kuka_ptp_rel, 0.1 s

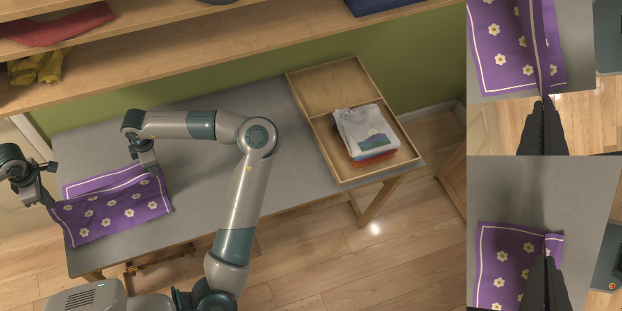R joints 127 35 -114 109 -61 81 -28, 538 -169 1016, -4 0 -100, -100 -5 4, 3. L joints 120 36 -102 111 117 -89 -16, 521 156 1028, -4 0 -100, -100 -5 4, 2. Torso joints 595. Base. Camera -116 -239 2191, 47 -14 -87, -30 -95 -1

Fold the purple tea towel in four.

R: PTP_REL {A1 0.90, A2 0.36, A3 0.23, A4 2.12, A5 -0.14, A6 -0.11, A7 1.74}
R: GRIP(0.0)
L: PTP_REL {A1 0.79, A2 0.51, A3 0.46, A4 2.25, A5 -0.03, A6 0.29, A7 1.90}
L: GRIP(4.1)
